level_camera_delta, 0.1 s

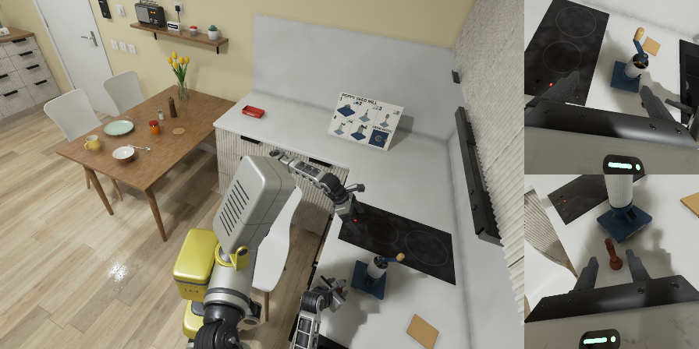R 347 967 446, 65 56 51, 62 0 -79, 50. L 433 821 649, 66 69 -28, -39 0 -92, 108. Base. Camera 1058, 4 68 74, 100 -6 0

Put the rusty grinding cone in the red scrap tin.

R516516512500500500500 L500500500 B500500500
